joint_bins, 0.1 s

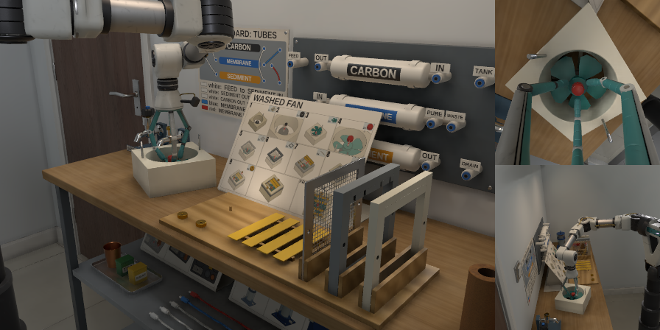R joints 86 43 -105 86 -92 73 63, 547 -184 78, 0 0 -100, -94 33 0, 43, tips 0 -28 200, 24 14 199, -25 15 199. Torso joints 479. Base. Camera -600 -951 513, 86 39 -32, 41 -91 -1

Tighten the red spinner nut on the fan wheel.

128 128 128 128 128 128 128 63 128 128 128 128 128 128 128 128 128 128 128 128 128
